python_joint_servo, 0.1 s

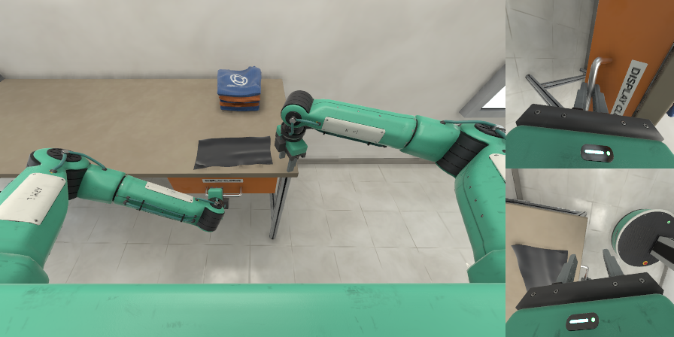R joints 76 33 -85 102 -102 89 -41, 565 -112 886, 0 1 -100, -94 -34 0, 51. L joints 68 30 -123 107 2 -72 28, 550 131 692, 74 1 -67, 67 0 74, 12. Torso joints 624. Base. Head 0 52. Camera 131 0 1408, 61 0 -79, 0 -100 0
right.servo_j([1.329, 0.575, -1.488, 1.780, -1.783, 1.557, -0.724])
right.gripper.move(0.051)
left.servo_j([1.190, 0.522, -2.145, 1.864, 0.037, -1.255, 0.483])
left.gripper.move(0.012)
torso.move(0.624)
base.move(0.000, 0.000, 0.000)
head.move(-0.001, 0.907)

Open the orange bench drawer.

right.servo_j([1.329, 0.575, -1.488, 1.781, -1.784, 1.557, -0.723])
left.servo_j([1.186, 0.524, -2.146, 1.874, 0.032, -1.265, 0.483])
left.gripper.move(0.000)
